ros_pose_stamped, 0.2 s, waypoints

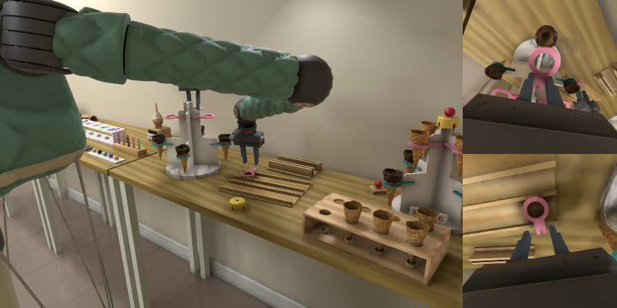R 781 -85 65, 13 5 -99, -35 94 0, 39. L 738 201 244, -11 -9 -99, 64 -77 0, 24. Base. Camera -132 -1004 555, 62 71 -33, 74 -67 -4
right_pose: {position: {x: 0.7807, y: -0.0852, z: 0.0653}, orientation: {x: -0.175, y: 0.982, z: 0.012, w: 0.070}}
right_gripper: {position: 0.0386}
left_pose: {position: {x: 0.7377, y: 0.2013, z: 0.2439}, orientation: {x: 0.937, y: 0.342, z: -0.065, w: 0.024}}
left_gripper: {position: 0.0236}
base: {forward: 0.0000, left: 0.0000, turn_left: 0.000}

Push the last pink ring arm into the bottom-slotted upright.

right_pose: {position: {x: 0.7812, y: -0.0851, z: 0.0438}, orientation: {x: -0.175, y: 0.982, z: 0.012, w: 0.071}}
left_gripper: {position: 0.0000}
